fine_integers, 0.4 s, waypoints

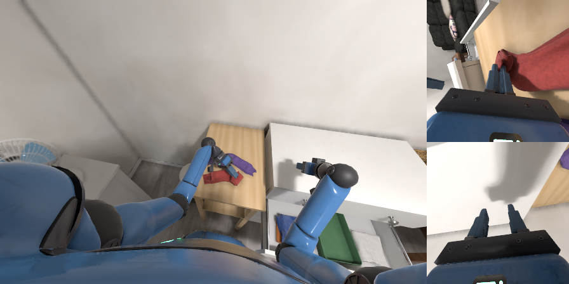R 507 -342 456, 59 0 -81, 1 100 0, 44. L 459 -31 339, -32 -71 -62, 35 52 -78, 5. Base. Head 11 52. Camera 104 15 1054, 61 12 -78, 20 -98 0
50713,-34227,45643,107,25144,-28,4354,45918,-3119,33883,-7085,-26166,12893,478,0,0,0,2000,9003

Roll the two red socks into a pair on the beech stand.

50707,-34247,45635,109,25144,-28,4354,46382,-2293,33073,-6865,-25582,13556,610,-11,0,0,2006,9004
